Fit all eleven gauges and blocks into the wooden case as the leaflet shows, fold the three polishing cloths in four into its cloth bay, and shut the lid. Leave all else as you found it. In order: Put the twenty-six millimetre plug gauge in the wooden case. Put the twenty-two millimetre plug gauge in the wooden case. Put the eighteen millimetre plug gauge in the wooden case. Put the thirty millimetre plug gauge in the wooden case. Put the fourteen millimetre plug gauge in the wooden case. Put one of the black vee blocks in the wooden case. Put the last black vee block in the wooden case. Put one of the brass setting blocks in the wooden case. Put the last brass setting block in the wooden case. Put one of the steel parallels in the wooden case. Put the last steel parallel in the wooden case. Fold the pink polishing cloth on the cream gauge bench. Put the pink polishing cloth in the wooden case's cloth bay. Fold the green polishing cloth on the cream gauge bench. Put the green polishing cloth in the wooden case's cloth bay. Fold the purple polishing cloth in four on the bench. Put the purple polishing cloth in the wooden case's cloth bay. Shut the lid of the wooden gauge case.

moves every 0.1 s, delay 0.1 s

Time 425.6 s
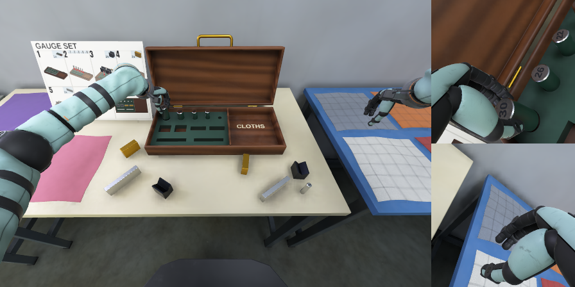C550 R611583345500600500533499594032t513517605i518562605m504562605e628527252 L447608385500600502467502406023t513481604i518445606m503445605e405565297 E500543

L499498499
L499499499
L499500498
L499501498
L500502499
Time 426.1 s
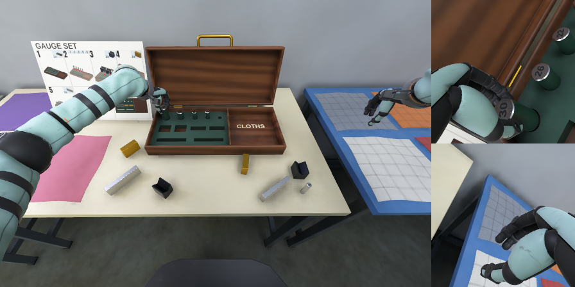C550 R611583345500600500533499594032t513517605i518562605m504562605e628527252 L446609385500600503467502406023t513481604i518445606m503445605e404566296 E500543

L500503499
L499504498
L499504498
L500504499
L500503499
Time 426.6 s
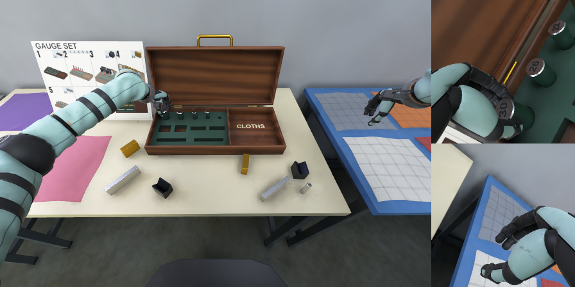C550 R611583345500600500533499594032t513517605i518562605m504562605e628527252 L447613385500600502467502406023t513481604i518445606m503445605e405567296 E500543

L499503498
hold
hold
hold
L500498499t502490498i499508498m500504498
Lt501496499i500503499m500501499
